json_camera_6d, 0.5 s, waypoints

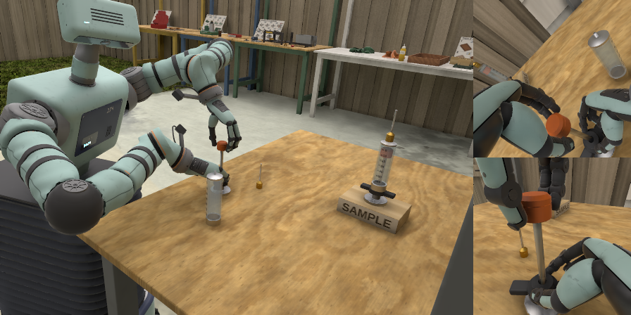R -45 58 972, 33 41 85, 86 24 -45, 13, tips 16 21 104, 16 56 106, 5 38 53. L -38 -33 939, -7 92 39, -83 -27 49, 35, tips 13 -16 104, 20 -63 106, 5 -63 106. Base. Camera 480, 5 -92 -39
{"right": {"position": [-0.045, 0.058, 0.972], "rotation": [0.392, -0.879, 0.271, 0.858, 0.244, -0.451], "gripper": 0.013, "thumb": [0.016, 0.021, 0.104], "index": [0.016, 0.056, 0.106], "middle": [0.005, 0.038, 0.053]}, "left": {"position": [-0.038, -0.033, 0.939], "rotation": [-0.558, 0.292, -0.777, -0.827, -0.274, 0.491], "gripper": 0.035, "thumb": [0.013, -0.016, 0.104], "index": [0.020, -0.063, 0.106], "middle": [0.005, -0.063, 0.106]}, "base": [0.000, 0.000, 0.000]}

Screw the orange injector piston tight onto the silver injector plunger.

{"right": {"position": [-0.045, 0.061, 0.974], "rotation": [0.395, -0.877, 0.273, 0.859, 0.246, -0.449], "gripper": 0.000, "thumb": [0.015, 0.042, 0.098], "index": [0.017, 0.034, 0.097], "middle": [0.005, 0.038, 0.053]}, "left": {"position": [-0.037, -0.033, 0.938], "rotation": [0.555, 0.359, -0.750, -0.830, 0.176, -0.530], "gripper": 0.024, "thumb": [0.013, -0.021, 0.104], "index": [0.020, -0.057, 0.105], "middle": [0.005, -0.057, 0.105]}, "base": [0.000, 0.000, 0.000]}
